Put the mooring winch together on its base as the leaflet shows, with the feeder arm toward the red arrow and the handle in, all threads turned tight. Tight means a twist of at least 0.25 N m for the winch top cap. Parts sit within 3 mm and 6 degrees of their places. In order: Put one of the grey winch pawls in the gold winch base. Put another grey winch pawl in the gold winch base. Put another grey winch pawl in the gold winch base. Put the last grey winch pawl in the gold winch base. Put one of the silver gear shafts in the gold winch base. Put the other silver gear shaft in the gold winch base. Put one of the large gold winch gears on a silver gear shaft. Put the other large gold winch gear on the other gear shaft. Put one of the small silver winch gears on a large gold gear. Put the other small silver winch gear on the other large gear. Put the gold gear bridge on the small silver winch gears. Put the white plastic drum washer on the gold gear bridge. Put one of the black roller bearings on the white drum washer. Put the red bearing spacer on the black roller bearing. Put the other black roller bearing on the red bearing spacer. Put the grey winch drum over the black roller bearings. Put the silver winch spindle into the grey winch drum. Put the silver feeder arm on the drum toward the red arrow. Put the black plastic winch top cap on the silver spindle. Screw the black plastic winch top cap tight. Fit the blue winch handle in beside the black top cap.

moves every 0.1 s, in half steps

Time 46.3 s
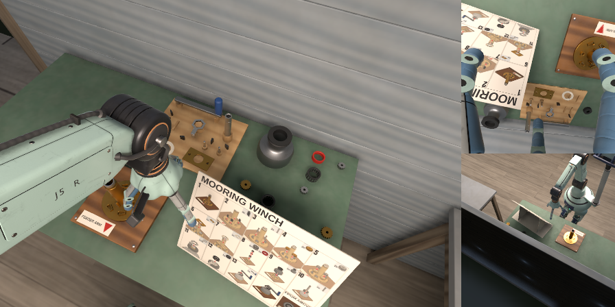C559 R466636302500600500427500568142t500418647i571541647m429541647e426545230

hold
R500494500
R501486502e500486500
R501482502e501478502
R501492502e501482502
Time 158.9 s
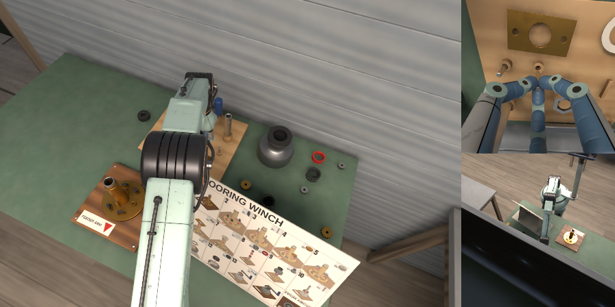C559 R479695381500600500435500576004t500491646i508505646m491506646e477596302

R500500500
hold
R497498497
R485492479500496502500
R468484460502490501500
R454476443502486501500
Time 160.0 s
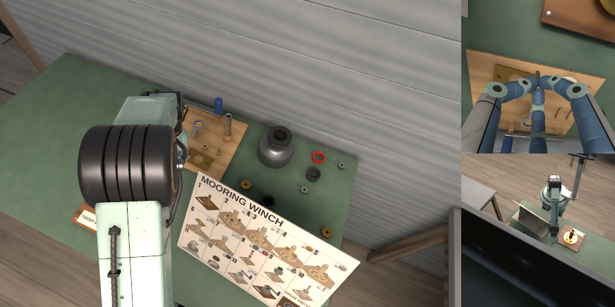C559 R457686355496600503421495561004t500491646i508505646m491506646e470571286

R439482426501484504500
R439484424501484504500
R438490422501484504500
R438494422501482506500
R439496424501482506500
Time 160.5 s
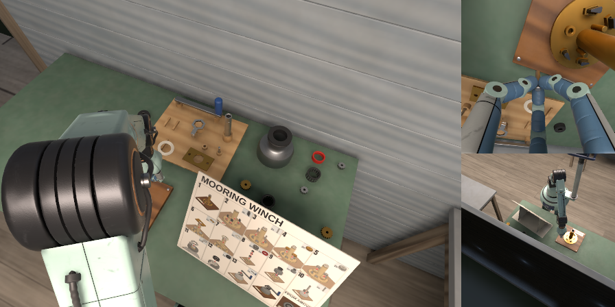C559 R440683333491600505412490547004t500491646i508505646m491506646e464559273

R440500428501484504500
R444514435501486504500
R450528446501488504500
R464538471
R480542494
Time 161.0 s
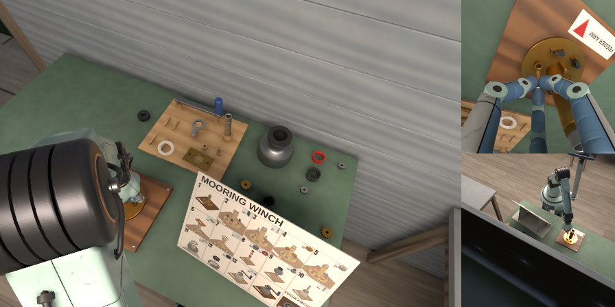C559 R427689320489599505408488538004t500491646i508505646m491506646e458557269

R492528502
R499508502
R502500500
hold
hold
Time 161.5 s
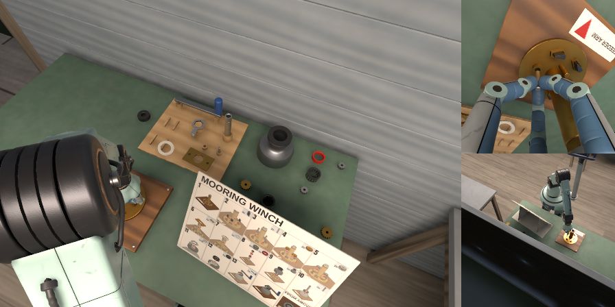C559 R427692321489599505408488538004t500491646i508505646m491506646e457559272

R500504502m507495495
R500508502
R500510500
R500508500
R500508500
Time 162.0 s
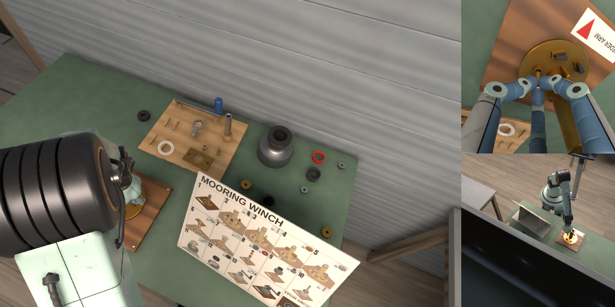C559 R427694321489599505408488538004t500491646i508505646m491505646e457560273

R500506500
R500506500
R500508500
R498508500
R498506500
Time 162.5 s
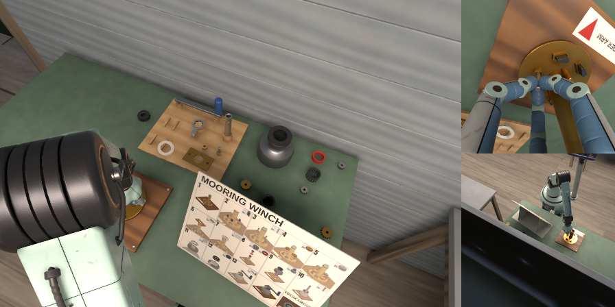C559 R427696321489599505408488538004t500491646i508505646m491505646e456561274

R500504500
hold
hold
hold
Rt500503499i496498498m504498499
Rt500501500i499500500m501500500
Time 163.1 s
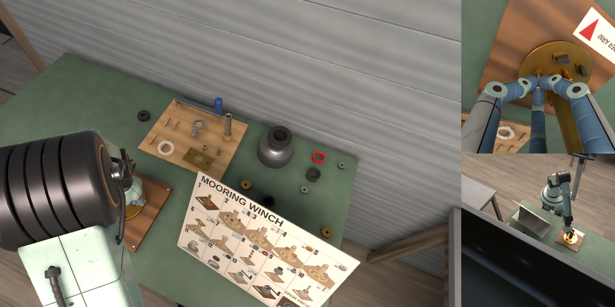C559 R427696321489599505408488538004t500491646i508505646m491505646e456561274

Rt500498500i502501500m498501500
Rt500496500i504502500m497502500
Rt500496499m497502499
Ri504502500
Rt500498500m499500500
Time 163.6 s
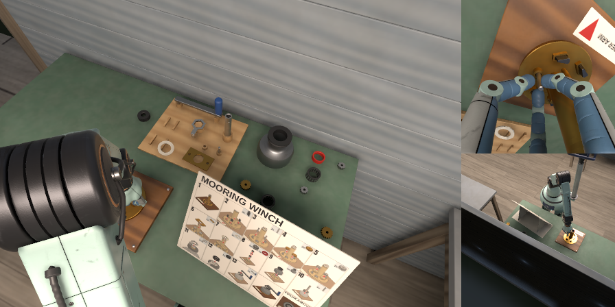C559 R427696321489599505408488538012t500486646i512507647m487507646e456561274

Rm499500501
Rt500498501
hold
hold
R508474498
R518446496
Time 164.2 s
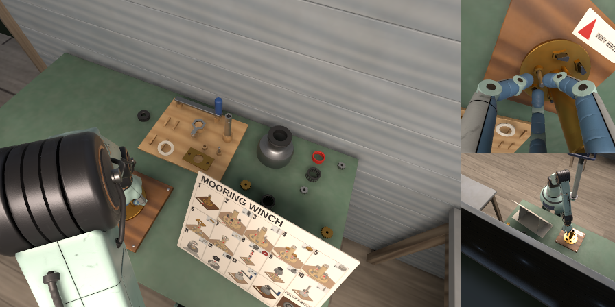C559 R428692321489599505408488538016t500484647i513508647m486508647e457560273

R537436500500506498500
R554442512498514499500
R564466538496524499500
R570492560493532497500
R572506569493534496500
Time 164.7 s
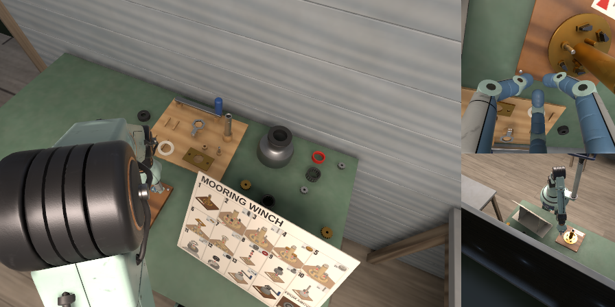C559 R444683330491600503418490557016t500484647i513508647m486508647e465555269

R572508569495536497500
R574506569497536497500
R574506569497536497500
R571506567497536497500
R572506569497536495500
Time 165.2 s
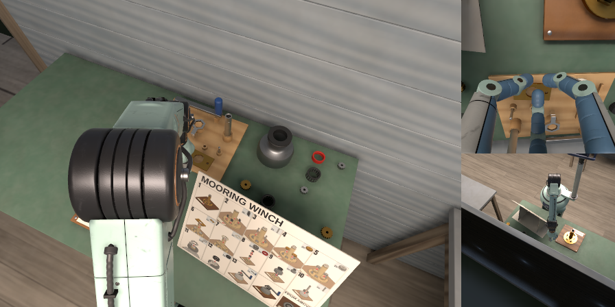C559 R464684349494600501442495581016t500484647i513508647m486508647e473564280

R570506570499536494500
R572508569499536496500
R574506569499536496500
R572506569499536496500
R569508566499534496500
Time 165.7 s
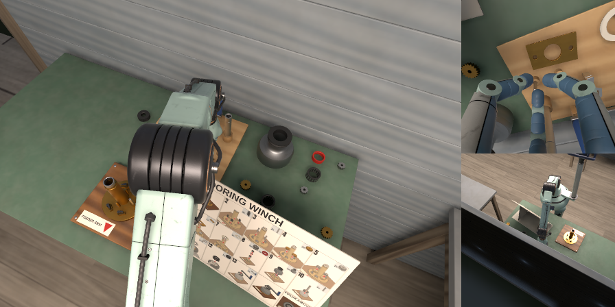C559 R484686368498600500473499596016t500484647i513508647m486508647e480577291

R563514559499532496500
R545528543501524496500
R524536523501512498500
R506526509
hold
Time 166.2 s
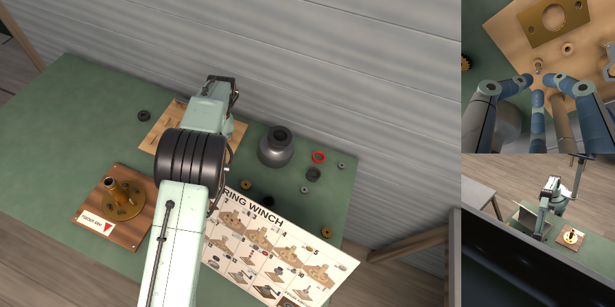C559 R493693376500600500487500599016t500484647i513508647m486508647e485590298

hold
hold
R500508498500518500500t500499500i501501500m499501500
R500518498500532498500
R498526499500534498500
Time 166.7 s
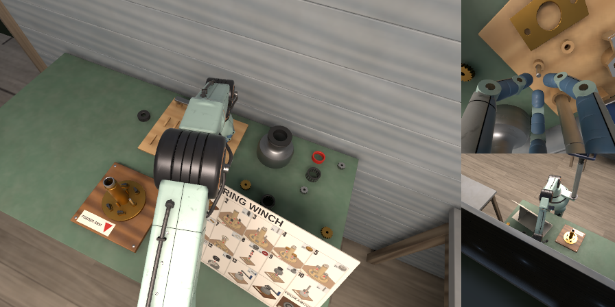C559 R493695375501600500502500600018t500483647i514508647m486508646e484591299

R498530499500530500500
R500532498500518500500
R500530500
R500518502
hold
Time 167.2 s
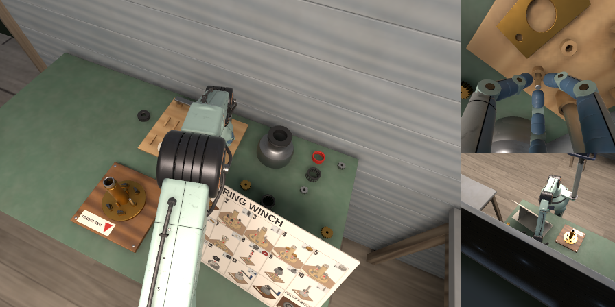C559 R493702375501600500513500599018t500483647i514509647m485508647e484595300

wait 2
Rt500506500i496497500m504498500
hold
Rt500506500i495497500m504498500
Rt500506500i495497500m504497500
Rt500506500i495497500m504497500
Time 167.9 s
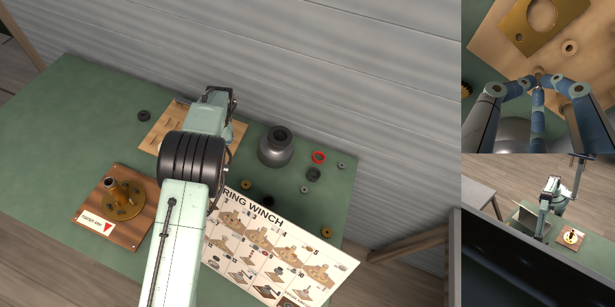C559 R493702375501600500513500599007t500490647i510506647m489506647e484595300

Rt500504500i497498500m505497500
Rt500503498i495497497m504498497
Rt500506495i491495493m508495494
R500494500t500507495i490495493m509495494
R500478500i491495495
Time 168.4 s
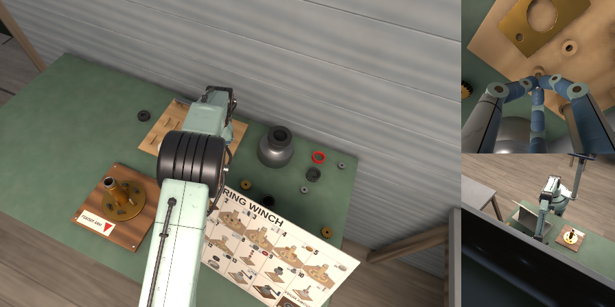C559 R493701375501600500513500599004t500492646i508505646m490505646e484594300

R500468500t500506497
R500468500
R500478500
R500490500
hold
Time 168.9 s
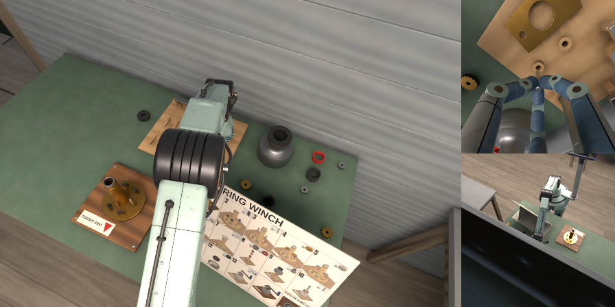C559 R493695375501600500513500599004t500492646i509505647m491505646e484591299

hold
hold
R476484510500498500500
R449468518500496498500
R426462515499494496500
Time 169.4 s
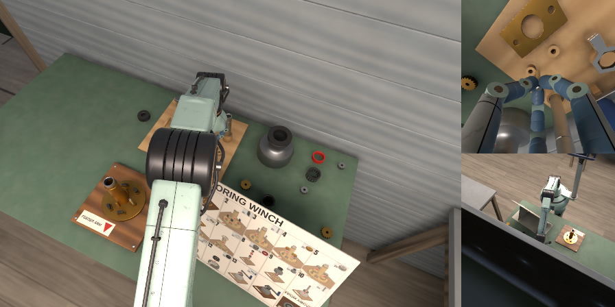C559 R485690378502600500511500599004t500492646i508505647m491505646e481590299

R409462507498494499500
R402468494498494499500
R399476483499492496500
R399484472499492496500
R402490466498492499500
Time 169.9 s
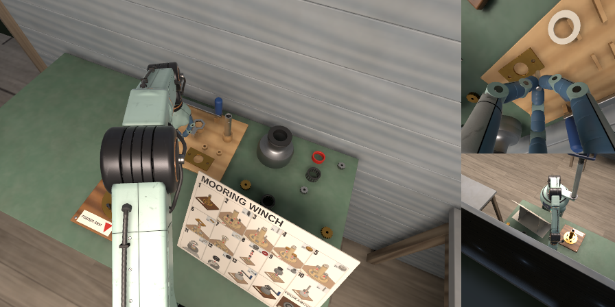C559 R458683374505600499504501600004t500492646i508505647m491505646e467585296

R404494459498492499500
R403496455498494499500
R403498453498494499500
R403500453498494499500
R406500450498494499500
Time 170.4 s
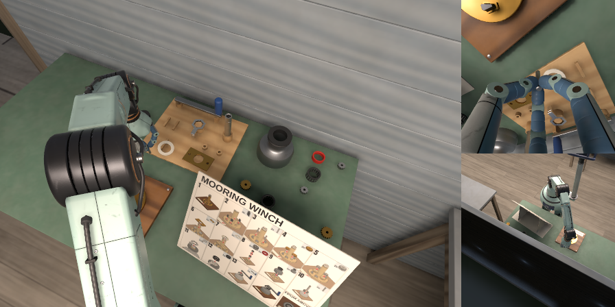C559 R432683361507600497498503600004t500492646i508505647m491505646e454580291

R410502447498492499500
R409500443498492499500
R412500441498494499500
R422500432497494497500
R435502423497492497500
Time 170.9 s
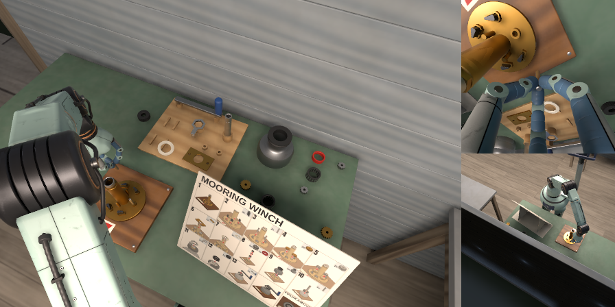C559 R408683344511599496491505600004t500492646i508505647m491505646e442576284

R459510415498492499500
R486520421
R502536448498498500500m509497495
R509546479
R507534496
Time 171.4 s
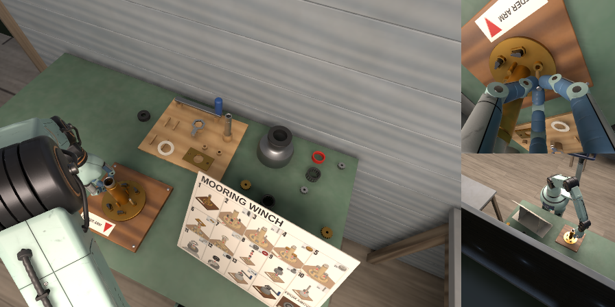C559 R406691330511599496488506599004t500492646i509505647m491506646e439572279

hold
hold
hold
R502506500
R503514497
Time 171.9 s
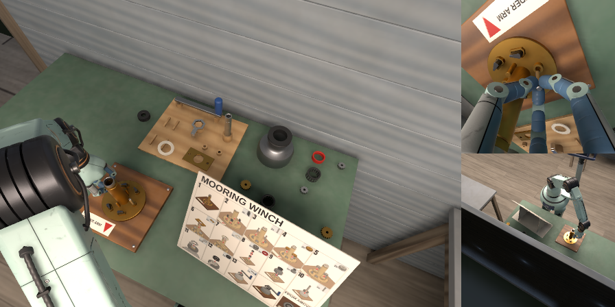C559 R406692330511599495488506599004t500492646i509505647m491506646e438573279

R503514497i490496495m508496496
R502510500
R500506500
R500506500
R500506500
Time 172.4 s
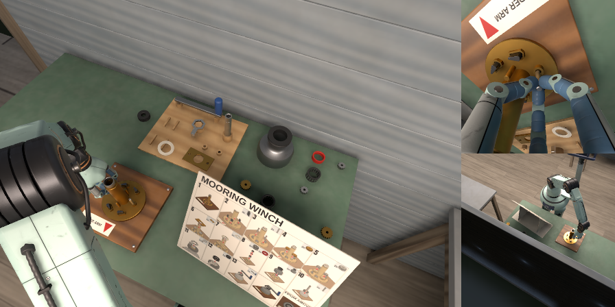C559 R407695330511599495488506599004t500492646i509505647m491506646e438574280

R502508500
R502508500
R500508500
hold
hold
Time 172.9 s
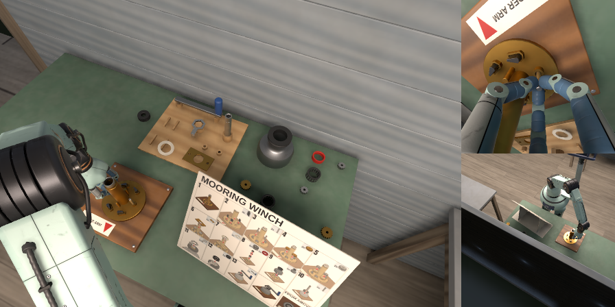C559 R407696330511599495488506599004t500492646i509505647m491506646e438575281

hold
Rt500503499i495498497m504497498
Rt500501500i499500500m501500500
Rt500498500i502501500m498501500
Rt500496500i504502500m497502500
Rt500493499i505503499m495503499
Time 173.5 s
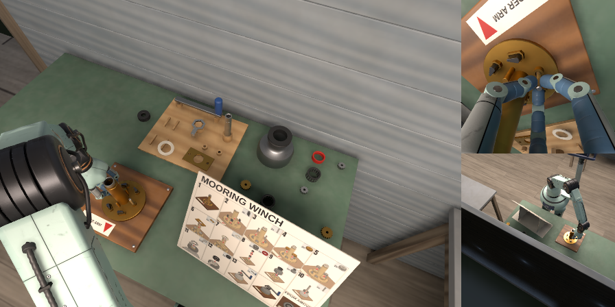C559 R407696330511599495488506599008t500490647i510506647m489507647e438575281

Rt500494500m496502500
Rm498501500
Ri501500500
R498492500
R495474503
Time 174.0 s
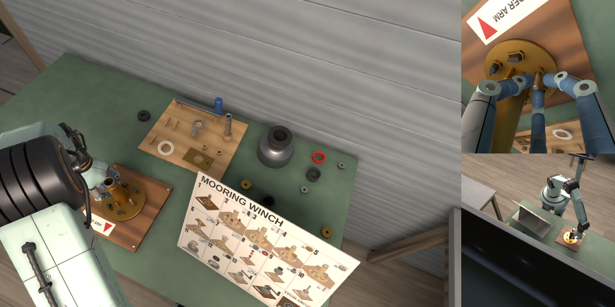C559 R407696330511599495488506599017t500484647i514508646m486509646e438575280

R487456505
R481448507
R480450509
R480460509
R487476505
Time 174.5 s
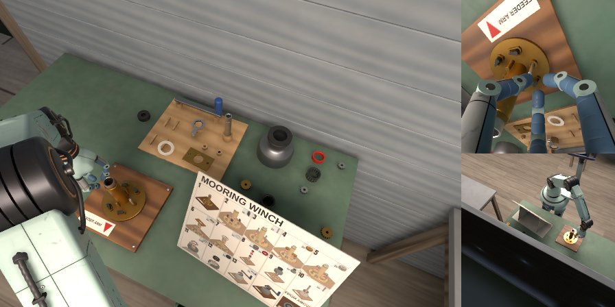C559 R402684332511599496488506599017t500484647i514508646m486509646e438571277

hold
R500498500
hold
hold
R502472500t500488500i510507500m490506500
R507442503t500485500i513508500m487507500
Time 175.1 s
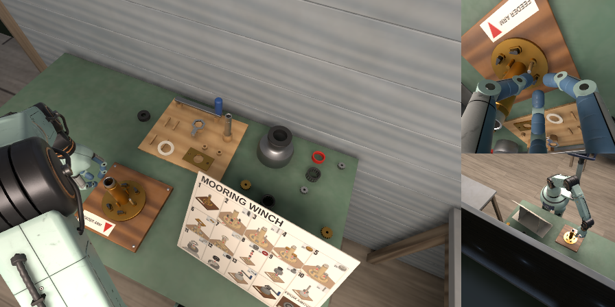C559 R401680332511599495488506599020t500482647i516509646m484509646e438570276

R524424507500502500500
R546420512500506500500
R566432519502508500500
R582448526504510501500
R591466528502512501500
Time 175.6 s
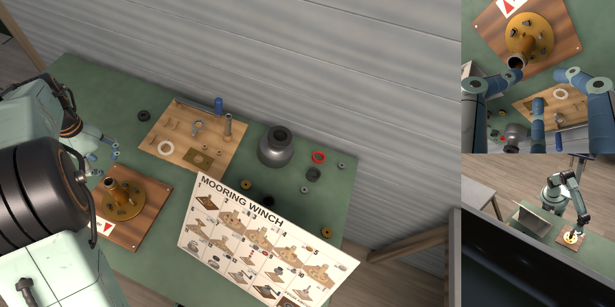C559 R416661336510599497494504600047t500469647i527516646m473516646e449560271

R595478529502512501500
R599488528504512499500
R597494528504512499500
R600498530504512501500
R600502530504512501500
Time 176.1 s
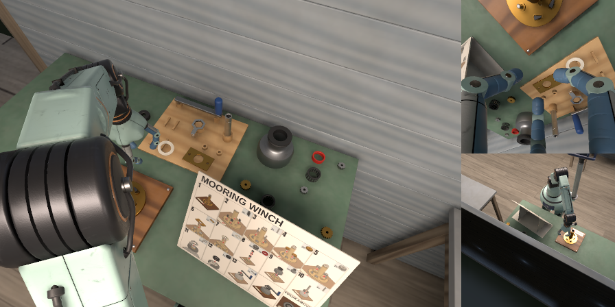C559 R442658344508600499505501600047t500469647i527516646m473516646e462557270

R601504528504514501500
R598508524504514501500
R600514522504512501500
R599520518504512501500
R600528513504512501500
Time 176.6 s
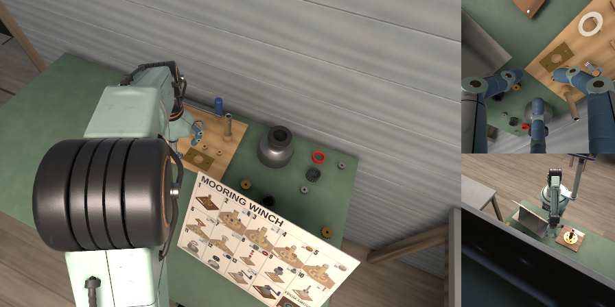C559 R470661350506600502518497598047t500469647i527516646m473516646e473557272

R597534510504512501500
R591542503502512501500
R587550496502512501500
R582558489504512501500
R579566486504510501500
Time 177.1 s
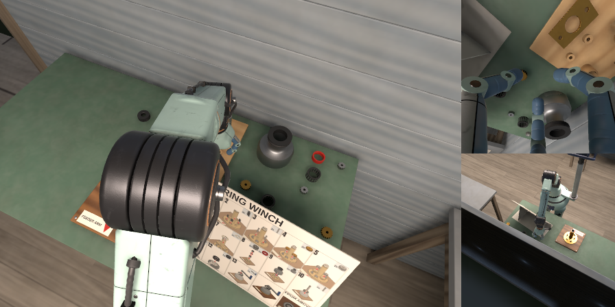C559 R495674350504600504529495596047t500469647i527516646m473516646e484561276

R572570481502510501500
R569572480502510501500
R569574480502510500500
R561570481502508500500
R540564486502504500500
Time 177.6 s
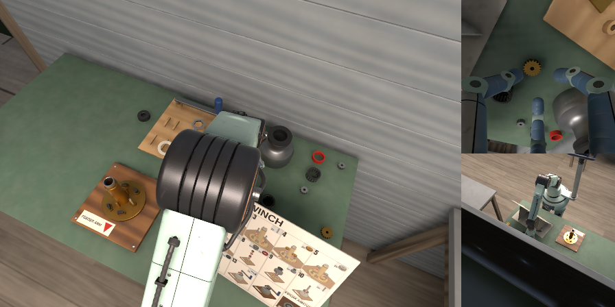C559 R514693345503600505537494593047t500469647i527516646m473516646e495569282

R519552493502502500500
R506530499
hold
R500500500
hold
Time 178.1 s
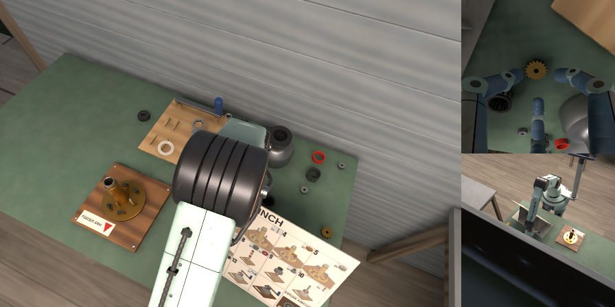C559 R517701344503600506538493592047t500469647i527516646m473516646e497573284

R500504500
R502522500
R502542500
R502550500
R502542500
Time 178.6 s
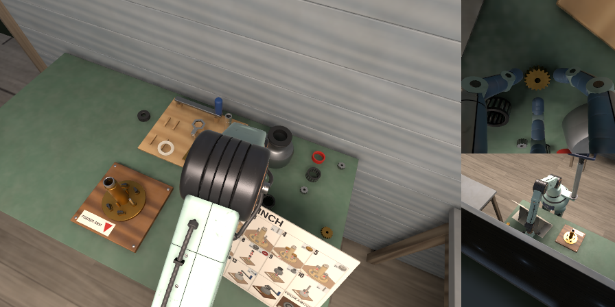C559 R517709344503600506538493592047t500469647i527516646m473516646e498578288

R500524500502502500500
hold
hold
hold
Rt500505500i496498500m504498500
hold
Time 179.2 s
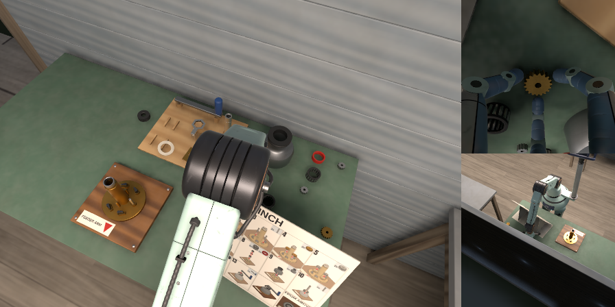C559 R517711344503600507539493592043t500471647i526515646m474515647e498580289

Rt500505500i496498500m504498500
Rt500505500i496498500m504498500
Rt500505500i496498500m504498500
Rt500505500i496498500m504498500
Rt500501500i500499500m501500500
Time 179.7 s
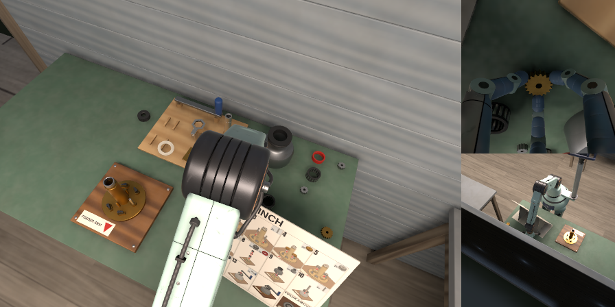C559 R517711344503600507539493592033t500477647i522513646m479513647e498580289

Rt500504498i496497498m504497498
R500502500t500507497i492494496m509495496
Ri491495496
R500492500m508495497
R500480500i492496497
R500472500
R500470498
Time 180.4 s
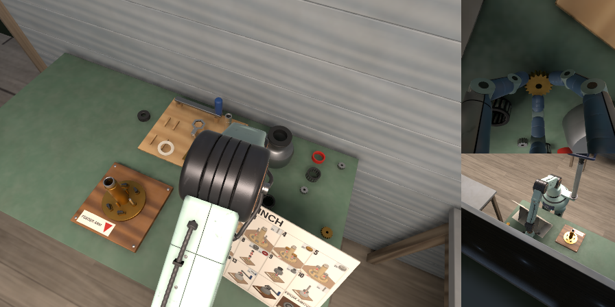C559 R517707344503600507539492592032t500477646i521513646m479512646e498577287

R500476500
R500490500
hold
hold
R476484502498486500500
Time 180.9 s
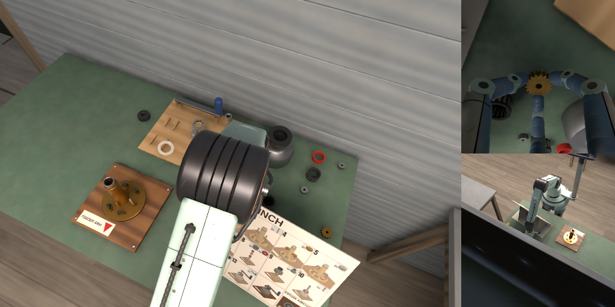C559 R516705344503600507538493592032t500477646i521513646m479512646e497575286

R449466504498472500500
R429452504498464500500
R417446505498458500500
R413444504498454500500
R412444502498452500500i494495498m508496497
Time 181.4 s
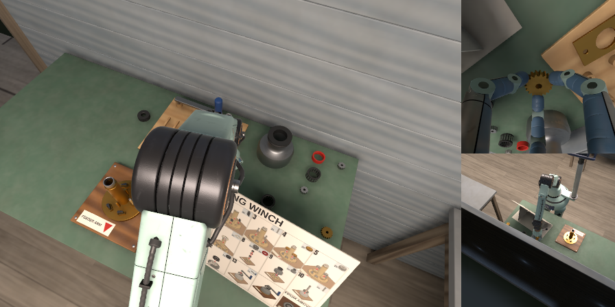C559 R495691345501600506500494600032t500477646i521513646m479512646e487567281

R409446497498452500500
R406450493498452500500
R405454489500452502500
R408458485500452502500
R406464475499450502500
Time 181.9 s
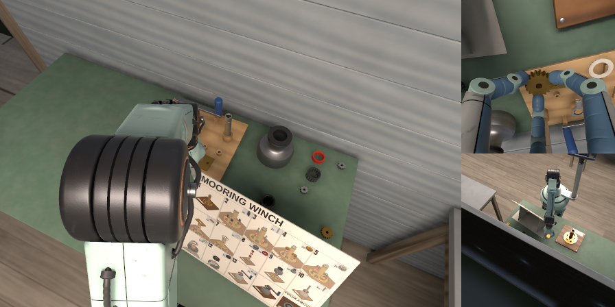C559 R469678342498600505455494589032t500477646i521512647m479512646e476559274

R406472469499450502500i492495497
R407480462500450502500
R409488454500452502500
R411494447500454502500
R413500444500454502500
